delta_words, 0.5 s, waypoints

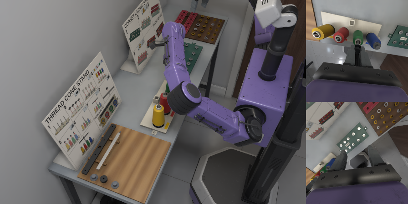R 225 820 1368, -11 99 14, 79 0 61, 64. L 80 928 1010, 0 100 -1, 38 1 92, 17. Base. Camera 1131, 0 75 66, 100 0 0

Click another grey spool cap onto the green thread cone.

R left 1 near 1 L right 3 down 8 away 3 tipaway 0 close 6 B500500500
